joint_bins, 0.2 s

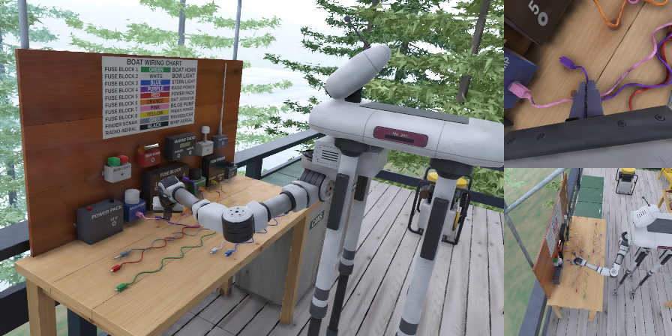R joints -76 78 91 98 85 60 32, 790 141 44, 38 -43 -82, -75 -66 -1, 2. Torso joints 621. Base. Camera -141 1242 732, 44 -85 -30, -87 -49 11

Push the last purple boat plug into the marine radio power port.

125 128 128 130 127 128 129 0 128 128 128 128
